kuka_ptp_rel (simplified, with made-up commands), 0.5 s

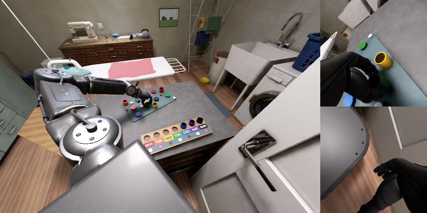R joints 1 15 -109 22 -35 -18 141, 41 -261 355, -49 -8 -87, 87 -2 -49, 81, tips 13 -10 103, 18 89 104, 3 90 105, -11 90 102, -24 88 86. L joints 77 100 -108 102 88 -23 -3, 390 515 825, 0 -1 -100, -100 7 0, 27, tips 13 -19 104, 20 -58 105, 6 -59 105, -8 -34 52, -17 -33 47. Torso joints 692. Base. Head 48 47. Camera 104 61 1362, 46 51 -73, 74 -67 0

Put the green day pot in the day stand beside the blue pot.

R: PTP_REL {A1 0.13, A2 0.38, A3 -0.01, A4 0.82, A5 0.76, A6 -0.33, A7 -0.82}
L: PTP_REL {A1 4.91, A2 1.57, A3 3.23, A4 9.52, A5 4.61, A6 -9.86, A7 -11.63}
L: GRIP(12.3)
L: SET_thumb({thumb_x 0.0, thumb_y -4.1, thumb_z -1.6})
L: SET_index({index_x -0.3, index_y 1.0, index_z -0.1})
L: SET_middle({middle_x -0.4, middle_y 1.0, middle_z -0.8})
L: SET_ring({ring_x 0.2, ring_y -0.8, ring_z -3.1})
L: SET_little({little_x -0.8, little_y -1.1, little_z -2.8})
